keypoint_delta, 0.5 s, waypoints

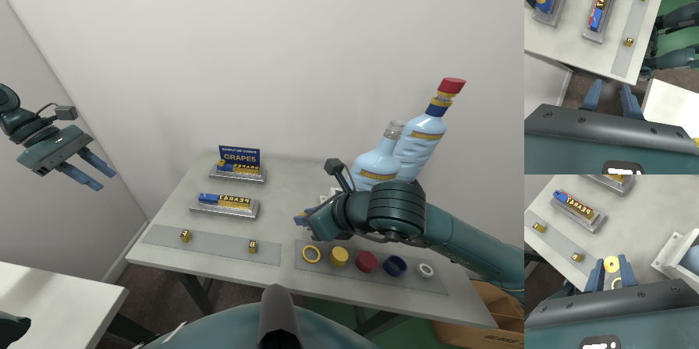R 99 361 270, -38 77 51, 80 -1 60, 25. L -379 304 336, 50 86 -2, -6 1 -100, 36. Base. Camera 1239, 0 65 76, 100 0 0

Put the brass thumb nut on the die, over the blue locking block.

R501500500507500506493500495 L501500500499500500499500500 B496561526
